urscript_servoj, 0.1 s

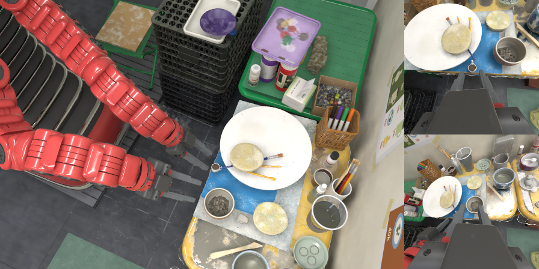R joints -10 13 27 20 63 -27 12, 747 -217 186, 64 26 -72, 0 -94 -34, 30. L joints -69 18 24 7 3 -20 41, 728 -85 59, 60 8 -80, 13 -99 0, 35. Torso joints 423. Camera 873 -437 993, -18 40 -90, 93 37 -2
servoj([-0.1754, 0.2205, 0.4737, 0.3526, 1.1066, -0.4691, 0.2016]) # right
rq_move(158) # right
servoj([-1.2022, 0.3077, 0.4189, 0.1193, 0.0542, -0.3538, 0.7216]) # left
rq_move(144) # left
set_torso([0.423])

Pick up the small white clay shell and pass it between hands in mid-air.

servoj([-1.0435, 0.3709, 0.3172, 0.0373, -0.1601, -0.2721, 0.7498]) # left
